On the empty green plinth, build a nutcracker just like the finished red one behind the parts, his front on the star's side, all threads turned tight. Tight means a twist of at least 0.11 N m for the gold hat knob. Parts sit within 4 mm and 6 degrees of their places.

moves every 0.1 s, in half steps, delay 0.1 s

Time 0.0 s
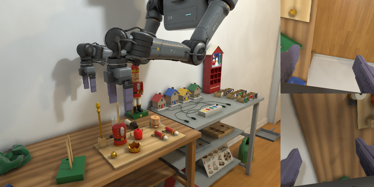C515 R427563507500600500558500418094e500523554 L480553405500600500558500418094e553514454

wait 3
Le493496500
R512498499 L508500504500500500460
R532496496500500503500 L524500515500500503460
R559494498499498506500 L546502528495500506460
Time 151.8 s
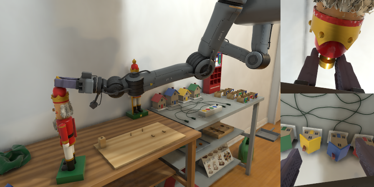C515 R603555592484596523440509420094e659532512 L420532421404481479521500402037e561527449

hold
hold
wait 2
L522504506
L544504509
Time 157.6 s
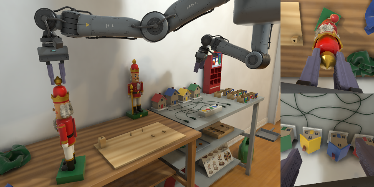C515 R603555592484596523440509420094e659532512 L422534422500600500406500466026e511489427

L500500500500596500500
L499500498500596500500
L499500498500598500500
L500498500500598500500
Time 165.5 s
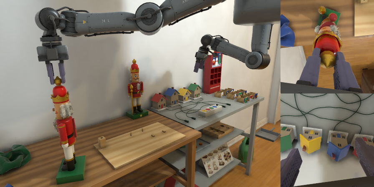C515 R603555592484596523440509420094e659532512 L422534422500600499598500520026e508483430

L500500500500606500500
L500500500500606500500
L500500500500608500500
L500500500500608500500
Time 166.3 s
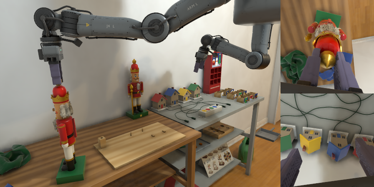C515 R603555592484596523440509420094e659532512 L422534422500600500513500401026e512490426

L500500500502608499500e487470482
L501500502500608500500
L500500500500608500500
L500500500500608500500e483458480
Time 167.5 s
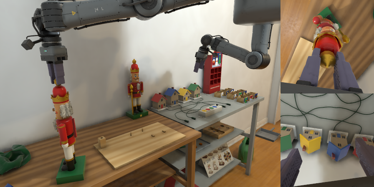C515 R603555592484596523440509420094e659532512 L422534422500600500428500569026e505470417

L500500500500608500500
L500500500500608500500
L500500500500600500500
L500500500500562500500
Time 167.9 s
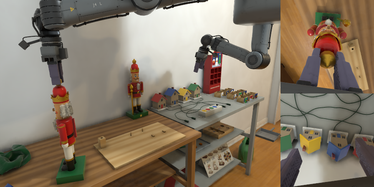C515 R603555592484596523440509420094e659532512 L422534422500600500501500600026e504465417

hold
L500500500500504500500
hold
hold
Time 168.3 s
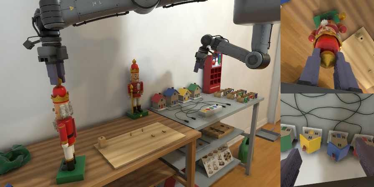C515 R603555592484596523440509420094e659532512 L422534422500600500529500596026e504465417

hold
hold
L500502500
hold
hold
L500502500500500500510
L500502500500500500507
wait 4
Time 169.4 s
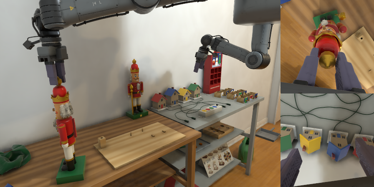C515 R603555592484596523440509420094e659532512 L422534422500600500529500596036e504465417

L500500500500492500500
L500500500500454500500
L500500500498414501500e503514500
L500500500498396501500
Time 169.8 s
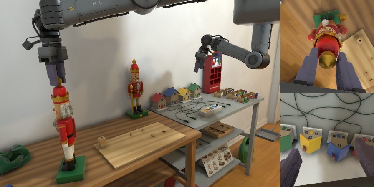C515 R603555592484596523440509420094e659532512 L422534422500600500514500599033e504465417

L501502502500392500500
L500500500500390500500e504520505
L500500500500392500500
L503500500500392500500
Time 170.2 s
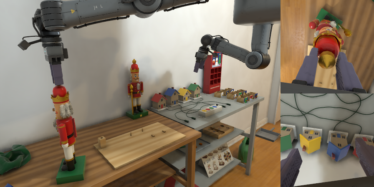C515 R603555592484596523440509420094e659532512 L422534422500600499438500579033e504469418

L500500500500392500500
L500500500500392500500e510534507
L500500500500392500500
L500502500500392500500
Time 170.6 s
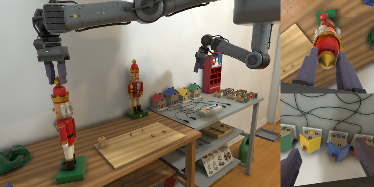C515 R603555592484596523440509420094e659532512 L422534422500600500400500508033e506475419

L500500500500392500500
L500500500500392500500
L500500500498394501500
L500500500498394501500
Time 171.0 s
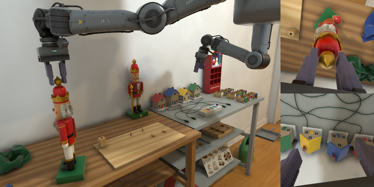C515 R603555592484596523440509420094e659532512 L422534422500600500426500432033e509483422

L500500500500392500500
L500500500500392500500
L500500500500394500500
L501502502500394500500
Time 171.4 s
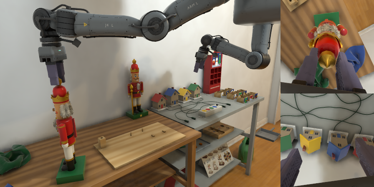C515 R603555592484596523440509420094e659532512 L422534422500600500499500400033e511488425

L498500501498394501500
L499500498498392501500
L500500500500392500500
L500500500500394500500
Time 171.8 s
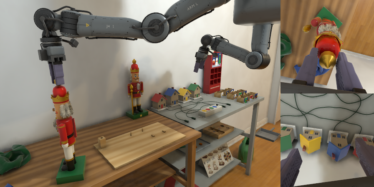C515 R603555592484596523440509420094e659532512 L422534422500600500573500431033e512490426

L500500500500392500500
L500500500500392500500
L500500500500392500500
L499498498498394501500
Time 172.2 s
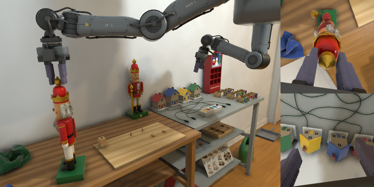C515 R603555592484596523440509420094e659532512 L422534422500600500600500506033e510487428

L499498498498402501500
L500500500500438500500
hold
hold
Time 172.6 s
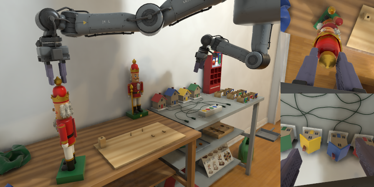C515 R603555592484596523440509420094e659532512 L422534422499600500574501567033e508482430

L500500500500500500491
hold
hold
hold
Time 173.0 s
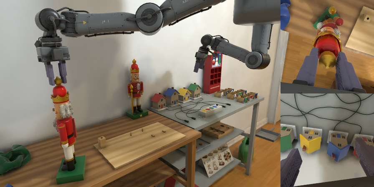C515 R603555592484596523440509420094e659532512 L422534422500600500573500568026e508482430

L500500500500508500496
L500500500500546500500
L500500500500588500500
L500500500500606500500
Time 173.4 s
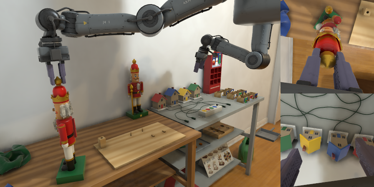C515 R603555592484596523440509420094e659532512 L422534422500600500587500549026e509483430

L500500500500606500500
L500500500500606500500
L500500500500608500500
L500500500499608498500
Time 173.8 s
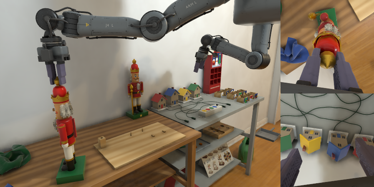C515 R603555592484596523440509420094e659532512 L422534422500600500595500470026e511488428

L500500500499608498500
L500500500500606500500
L500500500502606499500
L500500500499608498500
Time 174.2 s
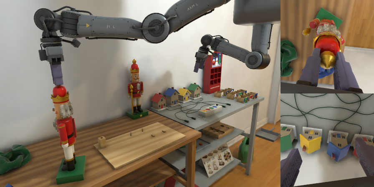C515 R603555592484596523440509420094e659532512 L422534422500600500543500410026e512490426

L500500500500608500500
L500500500500608500500e490480487
L500500500500608500500
L500500500500608500500
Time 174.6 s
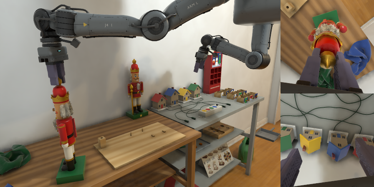C515 R603555592484596523440509420094e659532512 L422534422500600500462500407026e511487424

L500500500500606500500
L500500500499606498500
L500500500499608498500
L500500500500608500500
